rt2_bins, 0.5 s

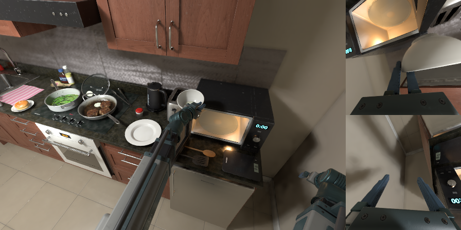R 537 -432 1153, 51 -28 -82, 48 88 0, 80. L 754 100 1283, 92 -27 -27, 32 93 15, 13. Camera 42 26 1817, 71 24 -66, 32 -95 0

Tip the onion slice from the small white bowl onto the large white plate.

0 128 128 128 128 128 128 0 138 220 128 127 129 138 255
